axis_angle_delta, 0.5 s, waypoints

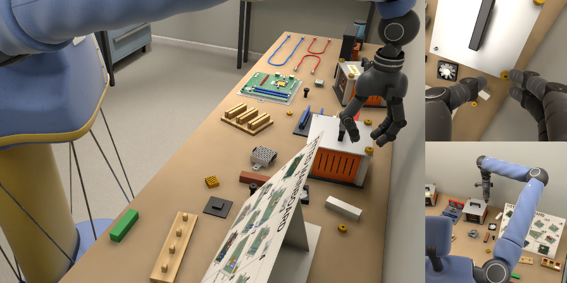R 870 -254 168, 0 0 -100, 100 -5 0, 33, tips 0 -26 177, 15 28 179, -15 32 179. Base. Camera 463 -979 662, 4 82 -57, 100 -4 1

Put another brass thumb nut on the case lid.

position: 0.2 -4.2 -1.2; rotation: -0.10 -0.21 0.97 33.7; gripper: 2.5; thumb: 0.0 0.2 0.0; index: 0.0 -0.5 0.0; middle: 0.0 -0.8 -0.1
base: 0.0 0.0 0.0
